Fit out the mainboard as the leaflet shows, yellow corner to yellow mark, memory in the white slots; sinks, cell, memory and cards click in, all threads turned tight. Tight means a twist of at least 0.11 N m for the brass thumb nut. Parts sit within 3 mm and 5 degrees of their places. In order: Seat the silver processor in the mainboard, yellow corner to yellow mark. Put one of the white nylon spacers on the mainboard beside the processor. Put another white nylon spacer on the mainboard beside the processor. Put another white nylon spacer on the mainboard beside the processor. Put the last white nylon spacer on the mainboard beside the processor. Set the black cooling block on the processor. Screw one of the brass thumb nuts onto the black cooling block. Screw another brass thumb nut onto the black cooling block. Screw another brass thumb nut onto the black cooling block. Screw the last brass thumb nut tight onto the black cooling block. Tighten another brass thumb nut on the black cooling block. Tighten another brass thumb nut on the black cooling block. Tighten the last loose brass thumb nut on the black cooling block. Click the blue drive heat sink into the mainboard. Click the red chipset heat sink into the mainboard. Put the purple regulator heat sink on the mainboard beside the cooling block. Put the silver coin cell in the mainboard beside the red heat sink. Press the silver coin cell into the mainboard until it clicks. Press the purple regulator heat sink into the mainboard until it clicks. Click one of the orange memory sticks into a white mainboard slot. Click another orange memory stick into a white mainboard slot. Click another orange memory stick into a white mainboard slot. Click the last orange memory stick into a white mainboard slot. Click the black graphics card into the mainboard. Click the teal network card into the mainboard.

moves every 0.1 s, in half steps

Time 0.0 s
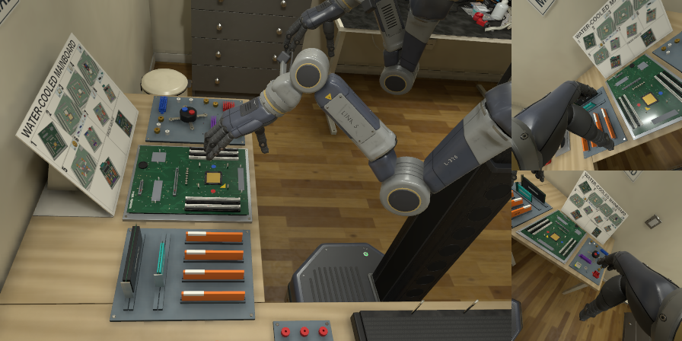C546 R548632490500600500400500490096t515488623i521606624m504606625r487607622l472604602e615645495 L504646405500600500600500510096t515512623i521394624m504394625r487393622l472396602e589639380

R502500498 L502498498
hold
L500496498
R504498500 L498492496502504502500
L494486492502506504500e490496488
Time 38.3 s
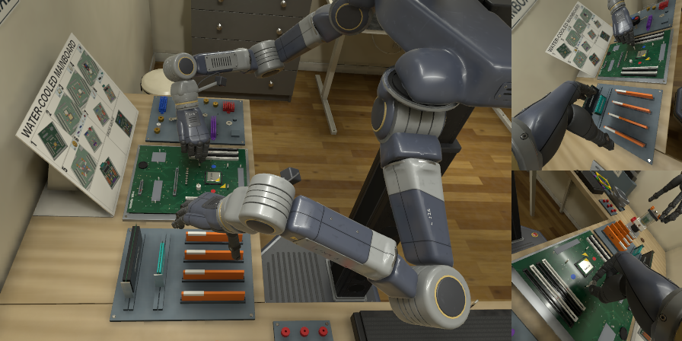C546 R480692443500600500541500409000t515536624i516559625m507545565r490542558l478541552e521656514 L496659357500600500576500435096t515512623i521394624m504394625r487393622l472396602e582638322

hold
R500500502500500500500
hold
hold
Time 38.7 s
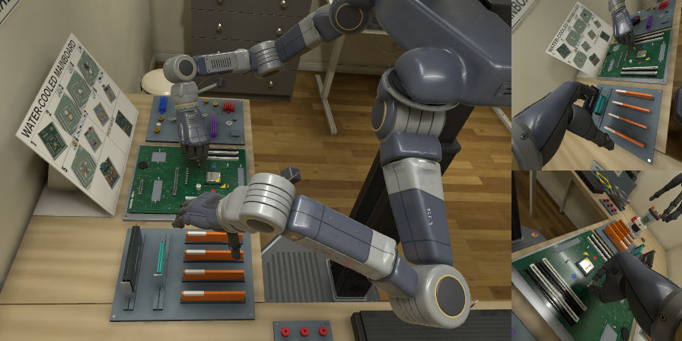C546 R479693443500600500541500409000t515536624i516559625m507545565r490542558l478541552e522656514 L496659357500600500576500435096t515512623i521394624m504394625r487393622l472396602e582638322

hold
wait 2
R502506502
R502512502
R502516502
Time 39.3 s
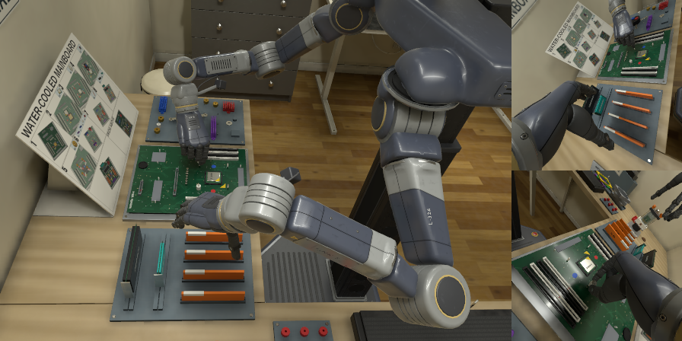C546 R479695443500600500541500409000t515536624i516559625m507545565r490542558l478541552e522656514 L496659357500600500576500435096t515512623i521394624m504394625r487393622l472396602e582638322

R502520502
R502524500
R502524500
R502514502
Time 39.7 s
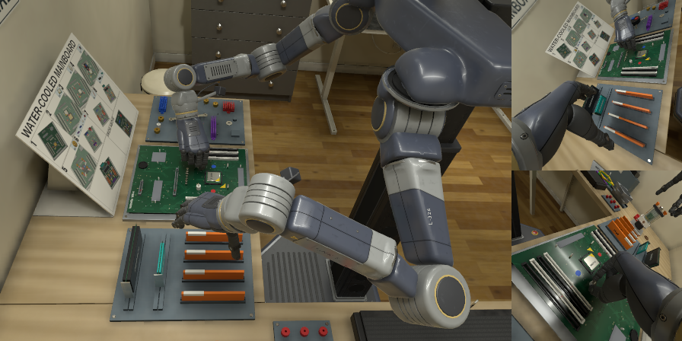C546 R479700443500600500541500409000t515536624i516558625m507545565r490542558l478541552e523658513 L496659357500600500576500435096t515512623i521394624m504394625r487393622l472396602e582638322

hold
hold
Rt500503499i500496499
Rt500499500i500499500
Rt500499500i500502500
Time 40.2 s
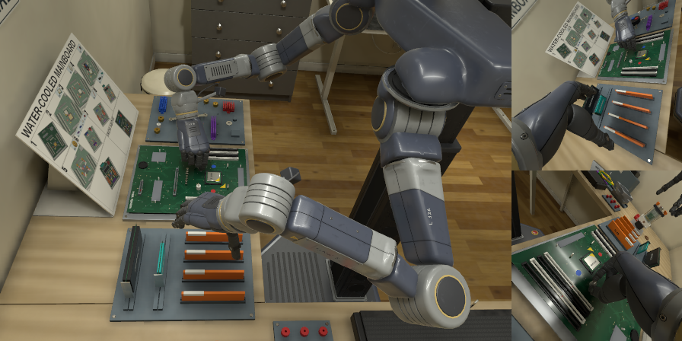C546 R480700443500600500541500409002t515535624i516558625m507545565r490542558l478541552e523658513 L496659357500600500576500435096t515512623i521394624m504394625r487393622l472396602e582638322

Rt500498500i500503500
Rt500497500i499505500
Rt500494500i499506500m500500502r500500502l500500502
Rt500494500i499506500m500498504r500498503
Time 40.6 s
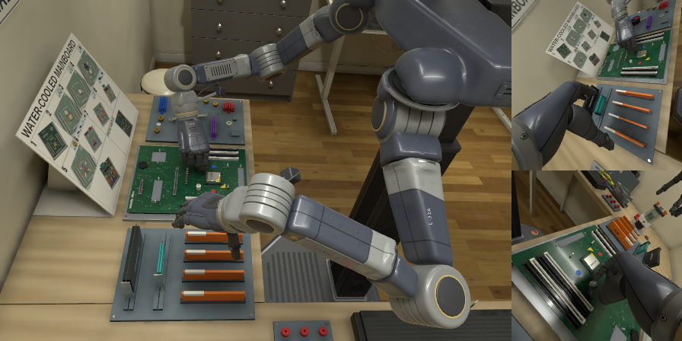C546 R479700443500600500541500409007t515532624i515563625m507545565r490542558l478541552e523658513 L496659357500600500576500435096t515512623i521394624m504394625r487393622l472396602e582638322

Ri499505500m500499503r500499506l501497503
Rt500499500i500504500m500498504l501498503
Rm500499504r500500504
R502492502l500500502
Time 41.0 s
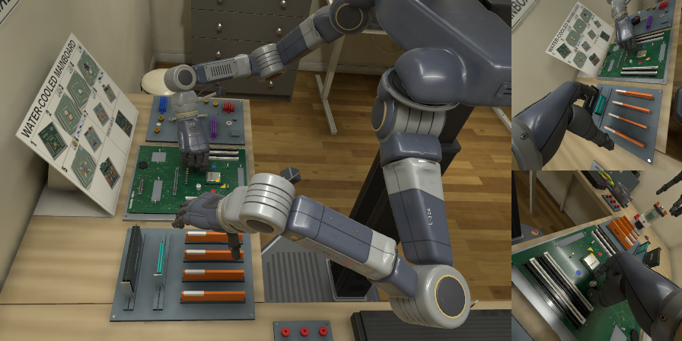C546 R479700443500600500541500409012t515528624i515568625m507542571r490540564l479539556e523658513 L496659357500600500576500435096t515512623i521394624m504394625r487393622l472396602e582638322

R502482502t500502500i500499500m500501503r500500502l500500503
R500468504t501506499i501494499m500501501r500501500l500500501
R500456508t501507498i501493498m500500498r500500497l501501498
R497460528500504500500t500499500i500501500m500500501r500500501l501500501
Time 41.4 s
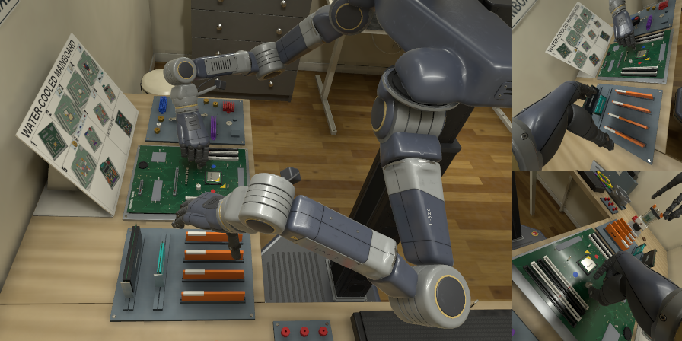C546 R479693443500600500541500409005t516533624i516564624m507543572r490541564l479539557e522656514 L496659357500600500576500435096t515512623i521394624m504394625r487393622l472396602e582638322

R490476560500512500500t499495501i499502501l500500502
R485490586500518500500i499501501l500500502e527502541
R483498599500518500500i500499500l500500501e531502545
R481500601500518500500e531502539
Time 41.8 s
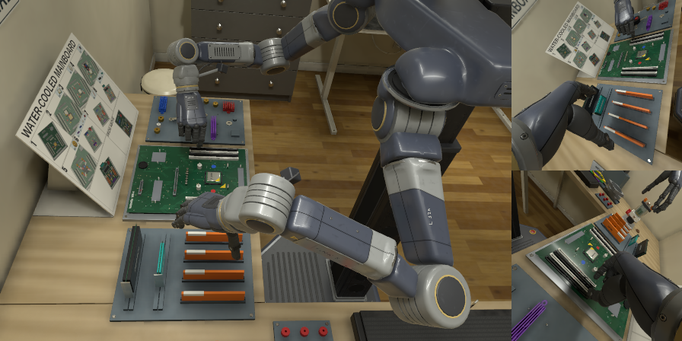C546 R476690460500600500530500405011t515529624i515565625m507543574r490540566l479539559e528657522 L496659357500600500576500435096t515512623i521394624m504394625r487393622l472396602e582638322

R481500601500520500500e529500533
R481498601500520500500e525498533
R483498603500518500500e521494531
R481498603500518500500
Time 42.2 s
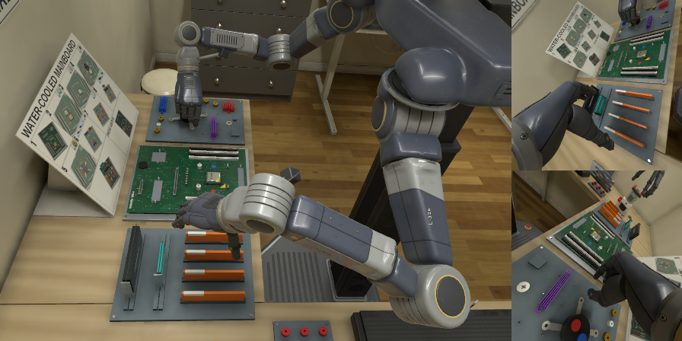C546 R471690482500600499516499401011t515528625i516565625m507543574r490540566l479539560e534657530 L496659357500600500576500435096t515512623i521394624m504394625r487393622l472396602e582638322

R481500601502520500500
R481500601502520500500
R481498601500520500500
R483500597500518500500
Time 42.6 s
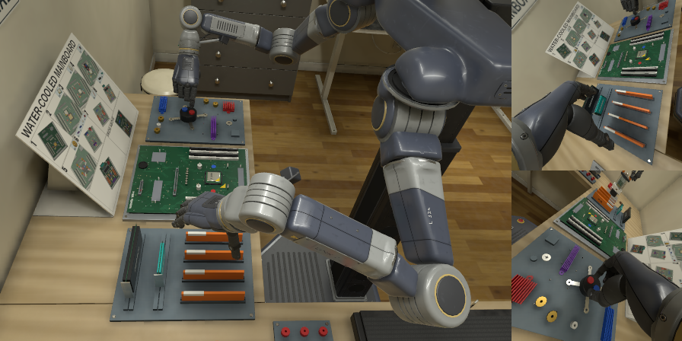C546 R467690505500600499500499400011t515528625i516565625m507543574r490540566l479539560e537654535 L496659357500600500576500435096t515512623i521394624m504394625r487393622l472396602e582638322

R483502593502518500500e499476528
R486510574502516500500
R493524542
R498530516
